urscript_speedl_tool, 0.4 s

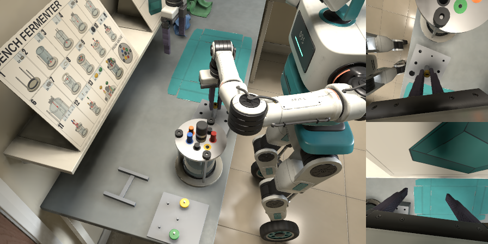R -31 741 1031, 0 100 0, 41 0 91, 128. L 125 849 774, 0 100 0, -99 0 -12, 19. Base. Camera 973, 0 77 63, 100 0 0

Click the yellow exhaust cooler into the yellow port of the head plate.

speedl(in_tool([0.000, 0.000, 0.000, 0.00, 0.00, 0.00]), a=5) # right
rq_move(0) # right
speedl(in_tool([0.021, -0.003, -0.092, 0.00, 0.00, 0.00]), a=5) # left
rq_move(238) # left
set_base([0.000, 0.000, 0.000])
